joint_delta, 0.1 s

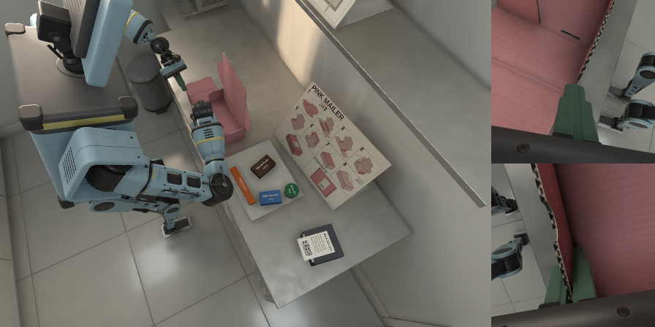R joints 67 21 -75 109 -128 91 -10, 362 -21 25, 0 14 -99, 100 -1 -1, 3. L joints 96 75 -114 118 -70 26 -61, 363 247 54, 14 -66 -74, -98 -21 0, 0. Torso joints 453. Base. Camera 235 -677 1071, 19 39 -90, 90 -44 0

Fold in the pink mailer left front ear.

R500500501497503498497497 L474475522495549533395500 B500500500
